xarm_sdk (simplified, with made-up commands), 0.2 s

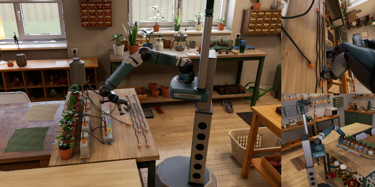R 427 277 88, -43 16 -89, -40 -92 2, 18, tips 17 24 106, 17 70 108, 6 43 75. Base. Camera -10 1789 909, 20 -90 -39, -98 -22 1
arm.set_servo_cartesian([426.6, 276.5, 88.1, 178.4, 27.5, -24.2])
arm.set_gripper_position(156)
arm.move_thumb(17.0, 24.0, 106.3)
arm.move_index(17.1, 69.9, 107.6)
arm.move_middle(6.1, 43.3, 74.6)
base.move(0.0, 0.0, 0.0)

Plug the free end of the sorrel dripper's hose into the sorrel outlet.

arm.set_servo_cartesian([425.4, 277.4, 49.0, 177.9, 27.5, -24.4])
arm.set_gripper_position(157)
arm.move_thumb(16.5, 23.7, 106.7)
arm.move_middle(6.1, 43.3, 74.7)
base.move(0.2, 0.0, 0.0)
